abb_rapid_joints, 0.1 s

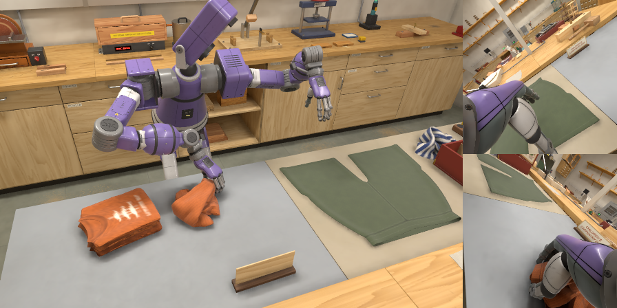R joints 116 34 -110 129 -146 62 -104, 410 11 815, 0 0 -100, 80 60 0, 42, tips 15 16 124, 21 73 125, 4 74 125, -12 72 122. L joints 5 72 68 119 85 -97 12, 368 450 1062, 0 0 -100, -100 0 0, 96, tips 15 12 123, 21 -106 124, 4 -106 125, -13 -107 122. Torso joints 363. Base. Camera 1404 -284 1721, -76 28 -58, 33 94 2
T_ROB_R: MoveAbsJ [115.8,33.6,-109.9,129.3,-145.7,61.6,-104.0], vmax, fine, tool0;
T_ROB_R: g_MoveTo 42.2;
T_ROB_R: Set_thumb [14.9,16.4,124.2];
T_ROB_R: Set_index [20.8,73.0,125.4];
T_ROB_R: Set_middle [4.2,74.1,124.9];
T_ROB_R: Set_ring [-12.3,71.9,121.7];
T_ROB_L: MoveAbsJ [5.1,72.0,68.2,119.1,84.9,-97.3,12.3], vmax, fine, tool0;
T_ROB_L: g_MoveTo 96.0;
T_ROB_L: Set_thumb [15.0,12.0,123.1];
T_ROB_L: Set_index [21.1,-105.7,124.2];
T_ROB_L: Set_middle [4.0,-106.2,125.3];
T_ROB_L: Set_ring [-12.6,-106.9,121.5];
Set_torso [363.1];
Set_base [0.0,0.0,0.0];

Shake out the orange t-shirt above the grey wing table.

T_ROB_R: MoveAbsJ [115.8,33.5,-109.9,129.3,-145.7,61.6,-104.0], vmax, fine, tool0;
T_ROB_R: g_MoveTo 34.2;
T_ROB_R: Set_thumb [14.9,20.4,124.2];
T_ROB_R: Set_index [20.8,68.0,125.4];
T_ROB_R: Set_middle [4.2,70.1,124.9];
T_ROB_R: Set_ring [-12.2,66.9,121.7];
Set_base [-0.1,-0.1,0.0];
